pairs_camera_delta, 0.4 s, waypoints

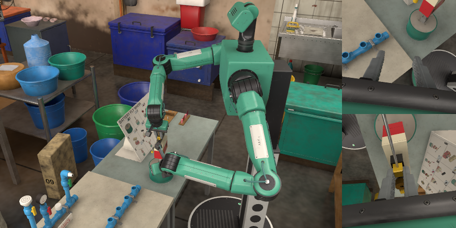R -64 117 1717, 8 61 79, -97 -13 20, 15. L -56 256 1476, -28 27 92, 93 -18 33, 50. Base. Camera 1277, 0 -86 -51

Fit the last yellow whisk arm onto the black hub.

R: position x=+1 y=-1 z=+0 grip=+15 | L: position x=+0 y=+0 z=+0 | base forward=+0 left=+0 turn_left=+0.0
